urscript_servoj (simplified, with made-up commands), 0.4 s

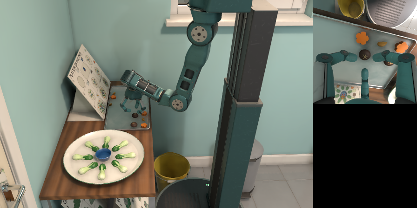R joints 23 6 105 -41 -102 -108, 362 -195 38, 0 0 -100, 28 96 0, 41, tips 0 -29 137, 25 15 136, -25 14 136. Torso joints 690. Base. Camera 300 1148 935, -3 -84 -54, -100 3 1
servoj([0.3996, 0.1065, 1.8242, -0.7081, -1.7753, -1.8929])
rq_move(185)
set_thumb([0.000, -0.029, 0.137])
set_index([0.025, 0.015, 0.136])
set_middle([-0.025, 0.014, 0.136])
set_torso([0.690])
set_base([0.000, 0.000, 0.0000])

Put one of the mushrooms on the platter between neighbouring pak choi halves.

servoj([0.3984, 0.1038, 1.6953, -0.7050, -1.7215, -1.7474])
rq_move(186)
set_thumb([0.000, -0.027, 0.137])
set_index([0.025, 0.014, 0.136])
set_middle([-0.024, 0.014, 0.136])
set_base([0.000, 0.000, 0.0002])
